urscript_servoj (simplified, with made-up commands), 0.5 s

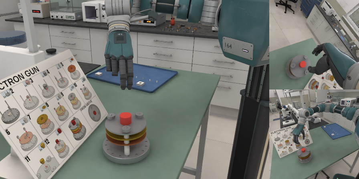R joints 98 40 -92 103 100 -55 -6, 525 8 243, 0 1 -100, 38 92 1, 50, tips 15 14 124, 23 79 126, 6 80 125, -10 41 66, -22 39 60. Torso joints 746. Base. Camera 805 635 523, -40 -82 -41, -90 44 -1
servoj([1.7136, 0.6969, -1.6002, 1.7924, 1.7468, -0.9578, -0.0999])
rq_move(121)
set_thumb([0.015, 0.014, 0.124])
set_index([0.023, 0.079, 0.126])
set_middle([0.006, 0.080, 0.125])
set_ring([-0.010, 0.041, 0.066])
set_little([-0.022, 0.039, 0.060])
set_torso([0.746])
set_base([0.000, 0.000, 0.0000])

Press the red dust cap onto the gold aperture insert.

halt
